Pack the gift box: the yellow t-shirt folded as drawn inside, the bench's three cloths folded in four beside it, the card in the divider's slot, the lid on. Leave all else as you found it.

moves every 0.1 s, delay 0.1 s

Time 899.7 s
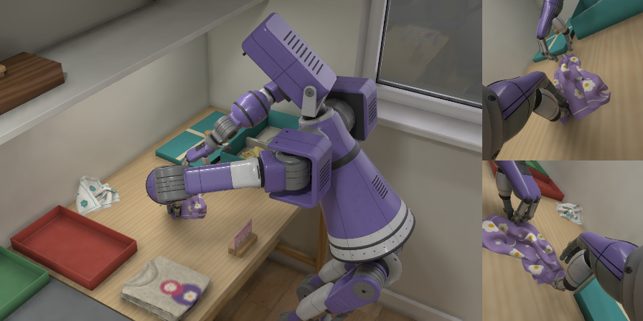C534 R461810691495600500401495490045t515517625i521577625m504577625r488577622e549730723 L448816648500600503507503400000t514462625i521449626m503450625r487453621e458726563

hold
L500502500m500511494e501505496
R500499500
hold
hold
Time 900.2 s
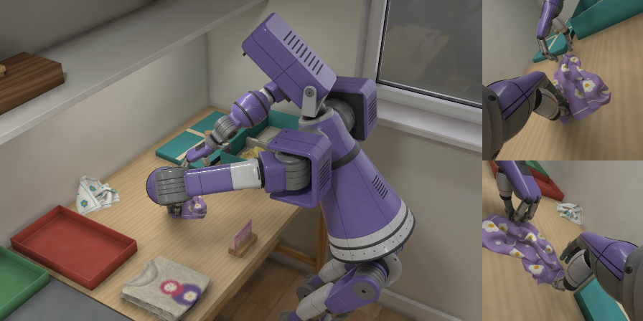C534 R461810691495600500401495490045t515517625i521577625m504577625r488577622e549730723 L448816648500600503507503400000t513460624i522449626m502450625r487453621e458727562

L500502500
R499500500
L500502501i496522490
hold
R500499500 Lt506466483
L500502500
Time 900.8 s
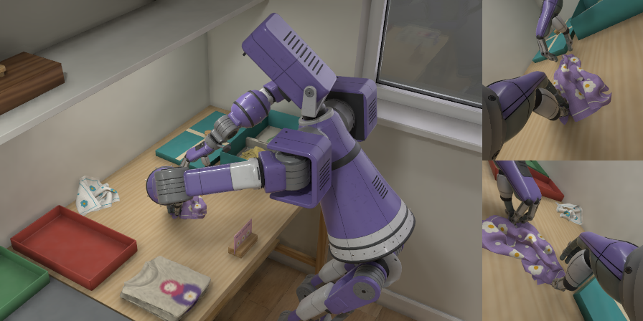C534 R461809691495600500401495490045t515517625i521577625m504577625r488577622e549730723 L448816648500600503507503400000t513460624i522450625m502451625r487453621e458727563

hold
hold
R500500501 L500502501
hold
hold
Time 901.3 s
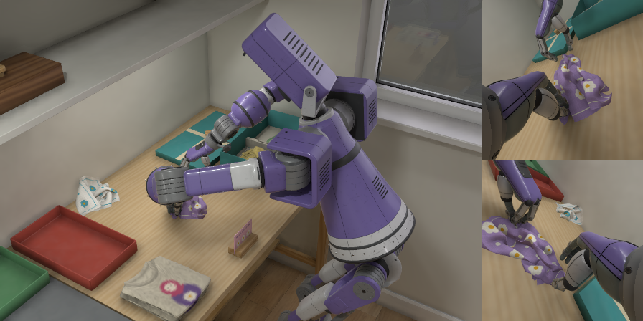C534 R461809691495600500401495490045t515517625i521577625m504577625r488577622e549730724 L447816649500600503507503400000t513460624i522450626m502451625r487453621e458727563

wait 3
R500493499 L499498500
R500486499 L498495499
R500480498 L496491499
R501479497 L495489498m503512494
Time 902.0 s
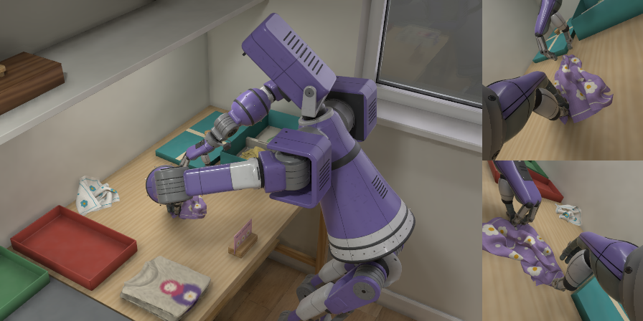C534 R461806691494600500401494490044t515517625i521577625m504577625r488577622e549728724 L447815649500600503507503400000t513460624i522450626m502450625r487453621e458727563

R502480495500504499500 L492490498
R503483493500510499500 L489492497
R506485488500513500500 L484494496
R508487484500515500500 L481494495500499500500
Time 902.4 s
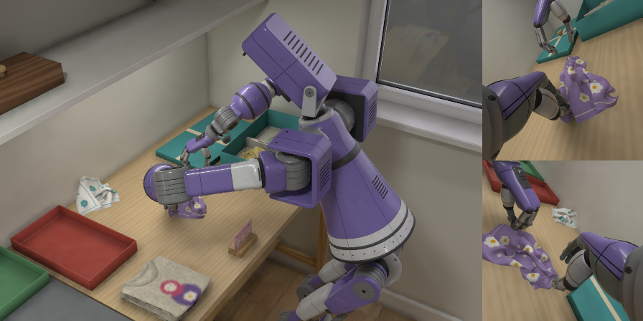C534 R462798689495600500400495496044t515517625i521577625m504577625r488577622e550725725 L444811648500600503507503400000t514460625i522451625m509449627r487453621e459726561

R509489481500515500500 L480496494
R510491479500515500500e490501495 L479496494
R510494479500515500500e488502494 L478497494500499500500
R508496479500515500500e483502491 L479498495501499501500
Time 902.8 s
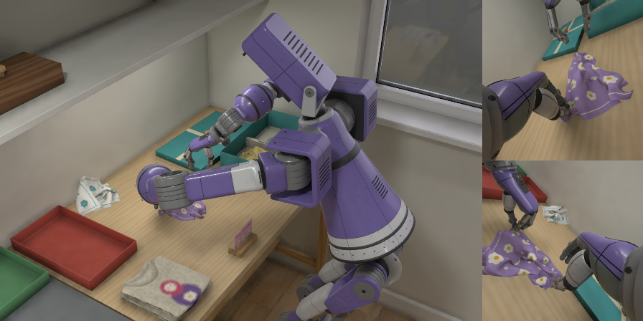C534 R466793682495600501402495518044t515517625i521577625m504577625r488577622e549726724 L436809646500600503508503400000t514460625i522451625m509449627r487453621e459728559

R508497478500515499500e481505489 L478498495501499501500
R507496477500515500500e478506486 L478499495501499500500
R506498477500514500500 L478498497501499500500
R506500478501512500500 L481500497
